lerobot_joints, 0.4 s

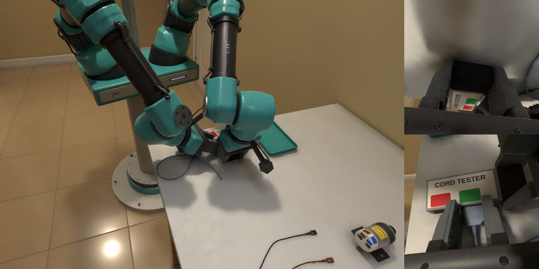R joints -3 54 93 62 40 49, 628 -26 26, 12 82 -56, 99 -15 0, 27. L joints -21 67 68 -15 69 23, 691 2 22, -29 4 -96, -15 -99 1, 45. Camera 1051 -348 503, -63 43 -64, 54 84 4
{"right_j1.pos": -3.4, "right_j2.pos": 54.0, "right_j3.pos": 93.4, "right_j4.pos": 62.0, "right_j5.pos": 40.0, "right_j6.pos": 48.9, "right_grip.pos": 28, "left_j1.pos": -20.5, "left_j2.pos": 67.4, "left_j3.pos": 68.1, "left_j4.pos": -14.8, "left_j5.pos": 69.4, "left_j6.pos": 23.2, "left_grip.pos": 48}

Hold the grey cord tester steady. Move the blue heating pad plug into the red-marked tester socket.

{"right_j1.pos": -2.3, "right_j2.pos": 53.3, "right_j3.pos": 94.0, "right_j4.pos": 60.8, "right_j5.pos": 40.3, "right_j6.pos": 49.0, "right_grip.pos": 0, "left_j1.pos": -20.4, "left_j2.pos": 67.4, "left_j3.pos": 67.9, "left_j4.pos": -14.8, "left_j5.pos": 69.8, "left_j6.pos": 22.6, "left_grip.pos": 37}
